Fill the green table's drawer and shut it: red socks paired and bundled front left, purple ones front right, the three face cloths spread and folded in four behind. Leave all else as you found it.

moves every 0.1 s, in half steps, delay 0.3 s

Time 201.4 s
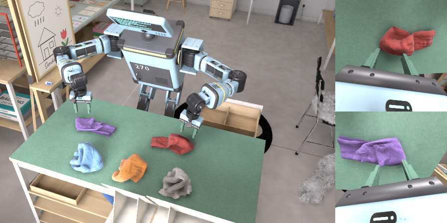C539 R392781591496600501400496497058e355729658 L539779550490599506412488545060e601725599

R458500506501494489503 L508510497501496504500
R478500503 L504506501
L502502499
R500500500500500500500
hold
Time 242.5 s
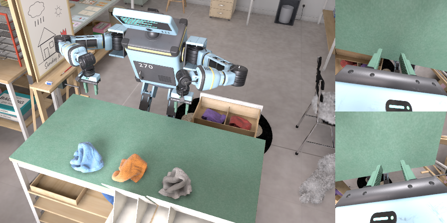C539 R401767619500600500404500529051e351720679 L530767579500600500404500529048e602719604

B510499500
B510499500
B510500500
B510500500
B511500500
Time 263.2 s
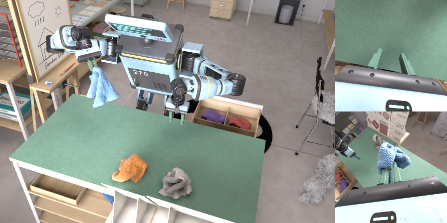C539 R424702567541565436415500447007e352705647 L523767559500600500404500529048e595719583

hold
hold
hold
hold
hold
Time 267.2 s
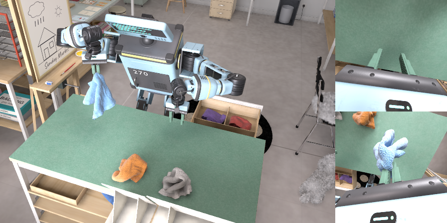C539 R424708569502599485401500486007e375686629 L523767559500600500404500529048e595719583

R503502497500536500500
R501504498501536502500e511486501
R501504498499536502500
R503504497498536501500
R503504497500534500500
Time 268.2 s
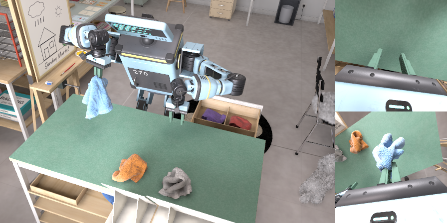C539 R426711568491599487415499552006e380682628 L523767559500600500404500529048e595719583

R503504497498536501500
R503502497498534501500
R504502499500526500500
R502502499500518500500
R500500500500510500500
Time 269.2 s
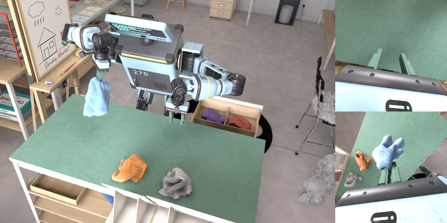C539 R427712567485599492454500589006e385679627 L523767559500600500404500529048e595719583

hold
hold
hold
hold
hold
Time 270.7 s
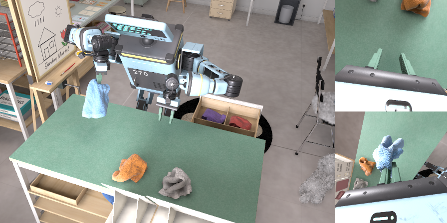C539 R427713563483598495469500595006e388680624 L507765558487595473406496533048e590719579

R499504484498520501500 L437486497469506515500
R499504484498518501500 L437486499469506515500
R500502485500518500500 L435486500469504515500
R498502486500518500500 L435486500469504515497
R499504484500518500500 L437486499469504515497e447508482
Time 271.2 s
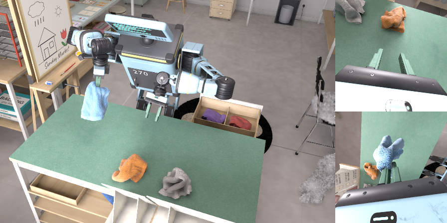C539 R426714558483598498488500599006e393680621 L489762557473581447408495539045e579719573

R499504484500520500500 L438484501469506515500e446506485
R500504485500520500500 L438484501469506515500e440512486
R498504486498518501500e519500493 L438486501469504515500e438518489
R499500484498518501500 L436482502469504515500e437516491
R499500484500518500500 L438482503471504515500e438516495
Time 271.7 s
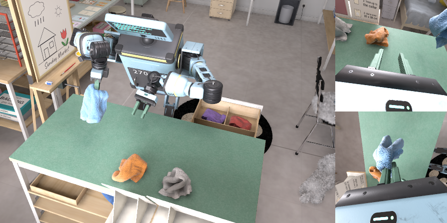C539 R426715554483599501506500600006e397681618 L471758557460557428411494545042e564722568

R500506485500518500500 L438486503471504515500e439518497
R500504485498518501500 L438484503469506515497e438516501
R497504484501520502500 L439484505469506515500e440514503
R498502486501518502500 L442484507470504513500e441516505
R501502487500514500500 L454486505476504511500e454512505
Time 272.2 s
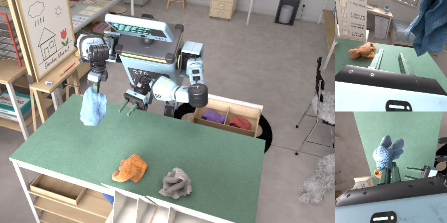C539 R426716550483599504523500597006e403682615 L453754557451528417413496550042e546727566

R500502492500510500500 L468490503482502509500e466508506
R501502496500506500500 L484496501e482502503
hold
L500500500500502500500
hold
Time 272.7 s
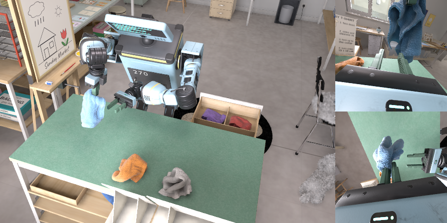C539 R426717546484598507537500593006e409685612 L440750558446503416416499554039e532730567

hold
hold
hold
hold
hold
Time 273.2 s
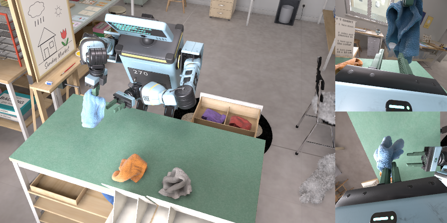C539 R426717546484598507539500592006e409685612 L439750558446500416416500554039e532730567

hold
hold
hold
hold
hold
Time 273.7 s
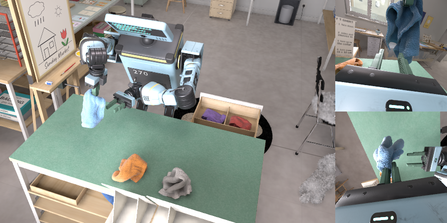C539 R426717546484598507538500592006e409685612 L439750558446500416416500554039e532730567

hold
hold
hold
hold
hold
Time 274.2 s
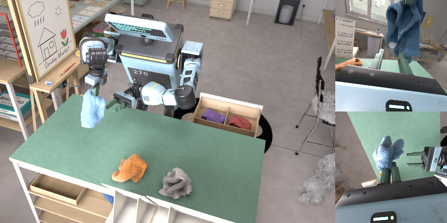C539 R426717546484598507538500592006e409685612 L439750558446500416416500554039e532730567

hold
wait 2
L496502493
L491506482500500500497
L486508473
L484510465
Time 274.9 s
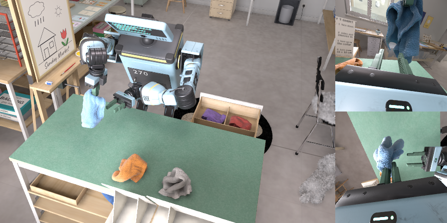C539 R426717546484598507538500592006e409685612 L439750558446500416416500554039e532730567

L481508464e494500502
L479506464e492496500
L479504464499500498500e490496501
L479502464e492496500
L477498465e490500503
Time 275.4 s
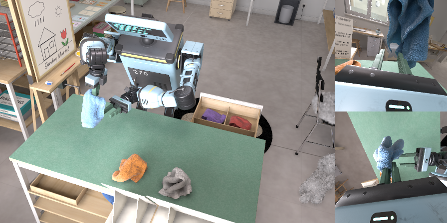C539 R426717546484598507538500592006e409685612 L434752549446500416416500554036e532731567

L477500465e488502503
L475500465e484496503
L476502467500500500500
L480498475
L487498483
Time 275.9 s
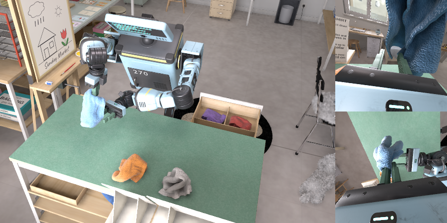C539 R426717546484598507538500592006e409685612 L428753539446500416416500554036e529730567

L493500492
hold
hold
hold
hold
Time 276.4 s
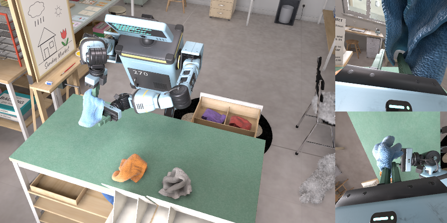C539 R426717546484598507538500592006e409685612 L424753534446500416416500554036e526731568

hold
hold
hold
hold
hold
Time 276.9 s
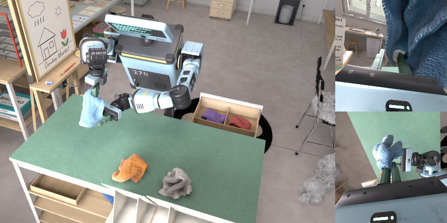C539 R426717546484598507538500592006e409685612 L424753534446500416416500554036e526731568

hold
hold
hold
hold
hold
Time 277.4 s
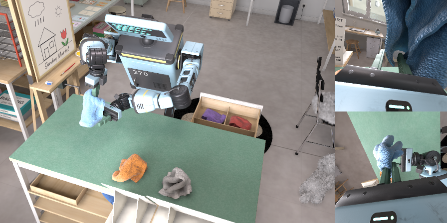C539 R426717546484598507538500592006e409685612 L424753534446500416416500554036e526731568

hold
hold
hold
hold
hold
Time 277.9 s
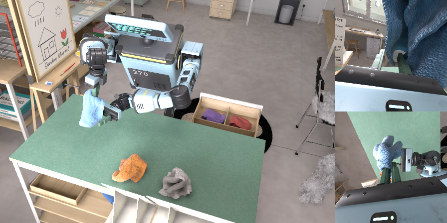C539 R426717546484598507538500592006e409685612 L424753534446500416416500554036e526731568

L500500500500500500481
hold
hold
hold
hold
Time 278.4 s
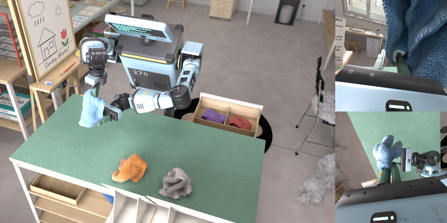C539 R426717546484598507538500592006e409685612 L424753534446500416416500554030e526731568

hold
L500500500500500500491
L500500500500500500491
L500500500500500500495
hold
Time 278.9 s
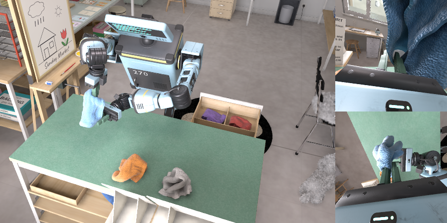C539 R426717546484598507538500592006e409685612 L424753534446500416416500554016e526731568

hold
hold
hold
L500500500500500500490
hold
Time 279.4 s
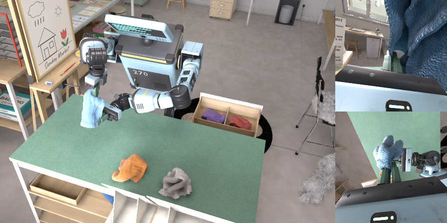C539 R426717546484598507538500592006e409685612 L424753534446500416416500554004e526731568

hold
hold
hold
R500500500500500500511
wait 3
R500500500500500500516
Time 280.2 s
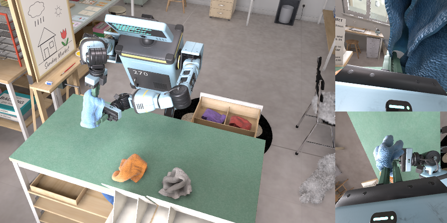C539 R426717546484598507538500592016e409685612 L424753534446500416416500554003e526731568

hold
hold
hold
hold
hold
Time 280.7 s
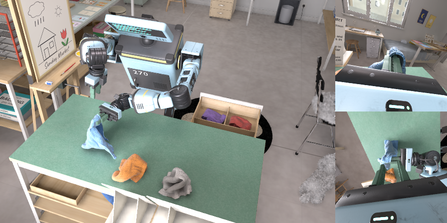C539 R426717546484598507538500592033e409685612 L424753534446500416416500554003e526731568

hold
R488486510500492500503 L508498498505504496500
R476470519501484502505 L518496497510508493500
R465458531501476504500 L526490497516512489500
R457456538501468504500 L533488499520516484500e556452492
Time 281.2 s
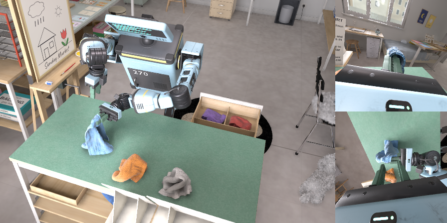C539 R425717546484598507538500593033e409685612 L424753534446501416416500554003e526731568

R455468540501466504500 L535484500520518482500e563438496
R457486539500466506500 L534484501519520480500
R461502536498466507500 L532482501517520479500
R460510534498466509500 L535480505516522477500
R464512535498466509500 L535476505514522475500
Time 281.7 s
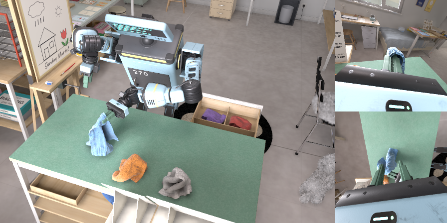C539 R415707555479598502512501599038e397679620 L433749534437521425424501565003e539720566

R466514535498466509500e446500543 L535474506514522475500
R466516535498466509500e448502542 L536474508516522475500e535410534
R468518532498468507500e449508540 L534472509516522477500e524404541
R473518529498470507500 L531474508515520479500e517424537
R476520526498472507500 L527478507513518480500e515448529
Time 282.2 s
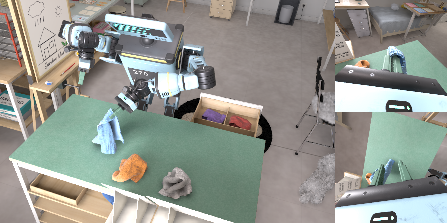C539 R404710565471595491478503598038e380678631 L442743535431546444439505579003e554702569

R480520525500472506500 L527476507513518480500e515476516
R478522525498468509500 L528474511514520477500e521504502
R479524527498466509500 L527476515516522477500e514520492
R483522526498466507500 L523478516516524477500e504518491
R484524523496468507500 L521478515512524478500e494510493
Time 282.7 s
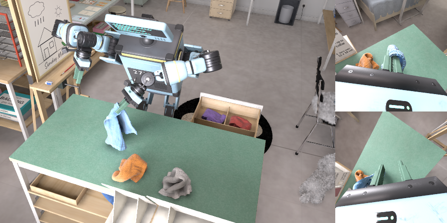C539 R398715572469593481453502588038e367681642 L450735536432562461454505589003e559685578

R487524520492468507500 L518478513506522477500e487500498
R491524519490468503500e458544535 L518480511502522479500e484492501
R491524519488468503500e459550537 L517478510500522479500
R489526520488468503500 L517480508500520477500
R491528519488468503500 L517482508500520477500
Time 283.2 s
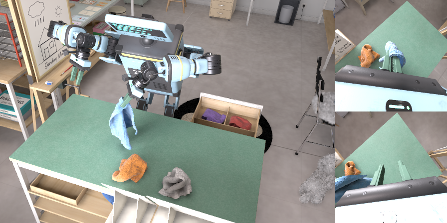C539 R393722579471589465425502566038e357687652 L457728540443580484476502597003e560688576

R493528519488466503500 L517480508500520479500
R495530518488466503500 L517482508500520477500
R494530516488468503500 L517482508500520477500
R496532516488468503500 L517482508500520477500
R499532517488466503500 L515482508500522479500
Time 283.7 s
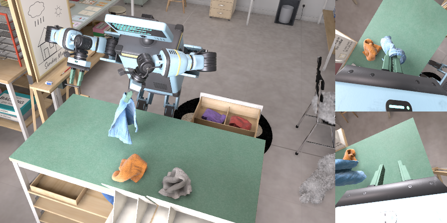C539 R390729584481583447408504539038e347700665 L462722542458591494496505600003e554685577

R501534516488468503500 L513484509500522479500
R503534516488468503500 L512484507500520477500
R504536515488466503500 L512484507500520477500e460482512
R504532513488470503500 L510488505500518479500
R505522509490478503500 L506492505500514485500
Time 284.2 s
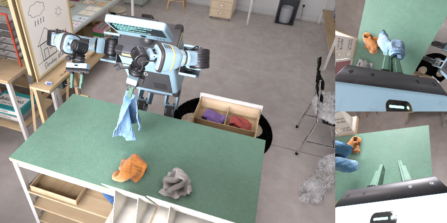C539 R390738589497576435400503509038e341712680 L466718545477597501518503598003e546682578

R504514505494488502500 L503494503500508492500
R502506501498496501500
L502500499
R500500500
hold
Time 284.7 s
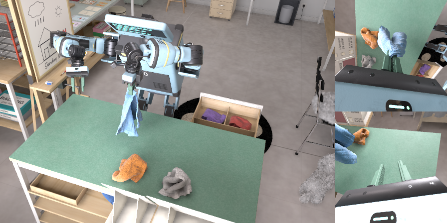C539 R390745591509570429401500488038e341720692 L467715546491600503530500595003e537679580

hold
hold
hold
hold
hold
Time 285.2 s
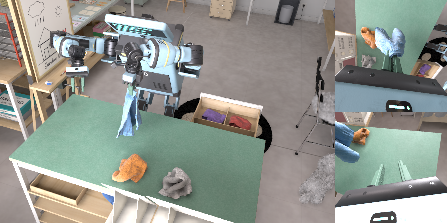C539 R390745591509570429401500488038e341720692 L468715546491600503530500595003e537679580

hold
hold
hold
hold
hold
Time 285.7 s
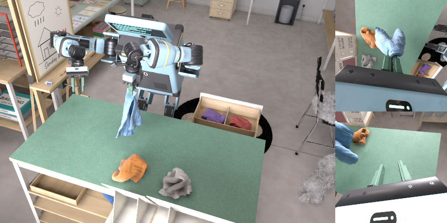C539 R390745591509570429401500488038e341720692 L468715546491600503530500595003e538679580

hold
hold
hold
hold
hold
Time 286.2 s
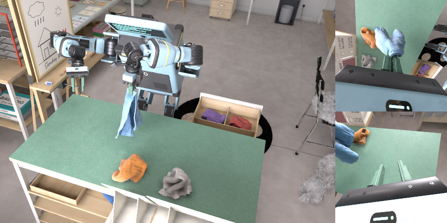C539 R390745591509570429401500488038e341720692 L468715546491600503530500595003e538679580

hold
hold
hold
hold
hold
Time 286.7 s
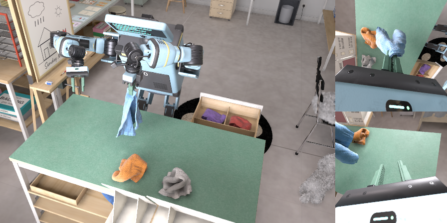C539 R390745591509570429401500488038e341720692 L468715546491600503530500595003e538679580

hold
hold
hold
hold
hold
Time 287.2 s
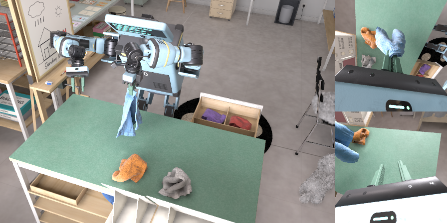C539 R390745591509570429401500488038e341720692 L468715546491600503530500595003e538679580

hold
hold
hold
hold
hold
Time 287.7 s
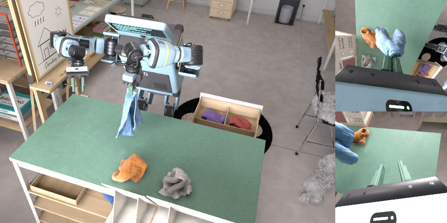C539 R390745591509570429401500488038e341720692 L468715546491600503530500595003e538679580

hold
hold
hold
hold
hold
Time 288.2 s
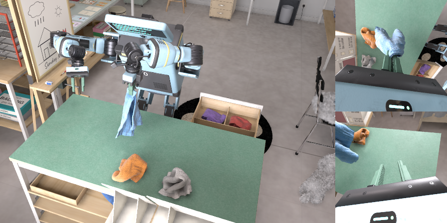C539 R390745591509570429401500488038e341720692 L468715546491600503530500595003e538679580

hold
hold
hold
hold
hold
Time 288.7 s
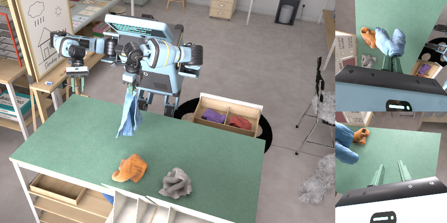C539 R390745591509570429401500488038e341720692 L468715546491600503530500595003e538679580

hold
hold
hold
hold
hold
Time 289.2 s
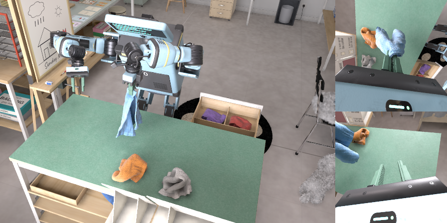C539 R390745591509570429401500488038e341720692 L468715546491600503530500595003e538679580

hold
hold
hold
hold
hold
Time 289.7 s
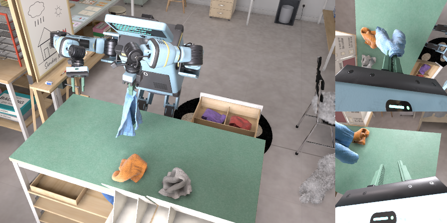C539 R390745591509570429401500488038e341720692 L468715546491600503530500595003e538679580

hold
hold
hold
hold
hold
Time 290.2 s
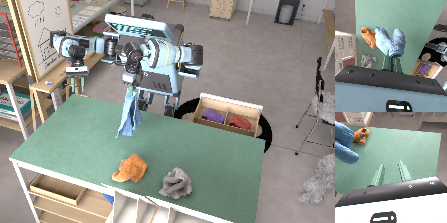C539 R390745591509570429401500488038e341720692 L468715546491600503530500595003e538679580

hold
L499500498498504494500
L498500494495506489500
L495500491491508484500
L495500489490510480500
L496500487488512479500
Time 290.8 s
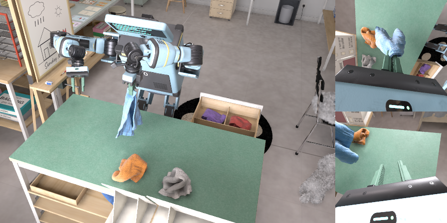C539 R390745591509570429401500488038e341720692 L468715546493600502531500595003e537679580

L496500487488512479500
L496500487488510479500
L496500487488510479500
L494498487489512478500
L494498487489512478500e457498519
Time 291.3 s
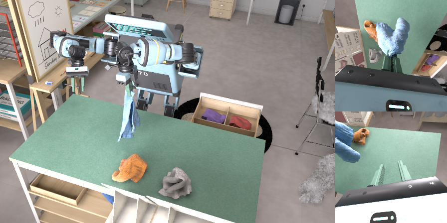C539 R390745591509570430401500488038e341720692 L467715543511599492540503592003e526678583

L494500487488510479500
L496498487488510479500
L496498487488512479500
L494498487488512479500
L494498487489510478500
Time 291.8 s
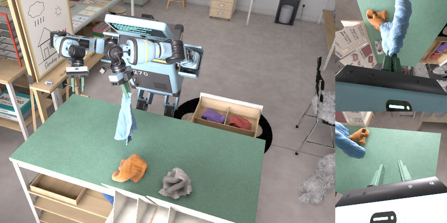C539 R390745591509570429401500488038e341720692 L465714539530593480550503587003e515678587

L494498487490510480500
L495498491492508488500
L499498496496504495500
hold
hold
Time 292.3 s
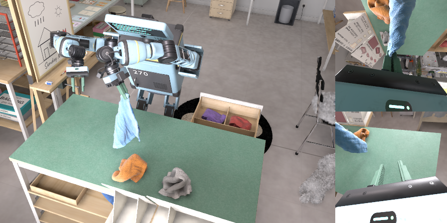C539 R390745591509570430401500488038e341720692 L464714535544584468558501581003e506680591

hold
hold
hold
hold
hold
